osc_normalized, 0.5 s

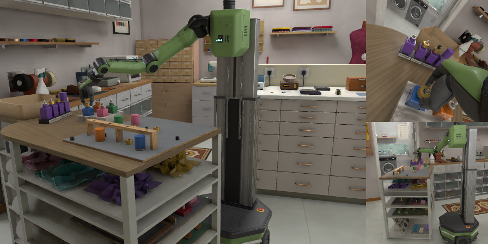R 505 -623 977, 0 1 -100, 0 -100 -1, 17, tips 15 24 125, 15 68 125, 7 44 70, -10 42 62. Base. Camera 1714 593 1260, -86 -46 -24, -47 89 -2

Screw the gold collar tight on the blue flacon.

[0.000, 0.000, 0.000, 0.000, 0.000, 0.000, 0.86, -0.110, 0.061, -0.005, 0.107, -0.061, -0.005, 0.000, 0.000, 0.000, 0.000, 0.000, 0.000, 0.000, 0.000, 0.000]
